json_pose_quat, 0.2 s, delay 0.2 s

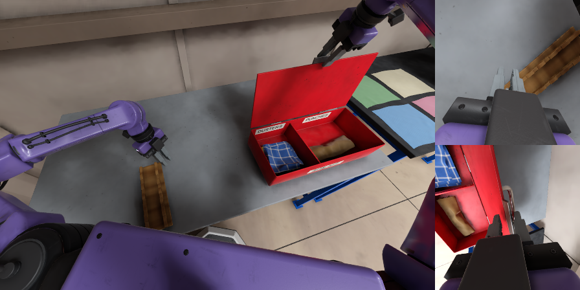R 690 -263 338, 30 15 -94, 85 41 34, 27. L 367 246 88, -14 -31 -94, -92 39 1, 16. Base. Head 9 56. Camera 120 11 601, 55 8 -83, 15 -99 0
{"right": {"position": [0.690, -0.263, 0.338], "rotation": [0.091, 0.524, 0.834, 0.146], "gripper": 0.027}, "left": {"position": [0.367, 0.246, 0.088], "rotation": [0.146, 0.544, -0.821, 0.094], "gripper": 0.016}, "base": [0.000, 0.000, 0.000], "head": [0.151, 0.978]}

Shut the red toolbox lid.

{"right": {"position": [0.692, -0.263, 0.332]}, "head": [0.151, 0.976]}
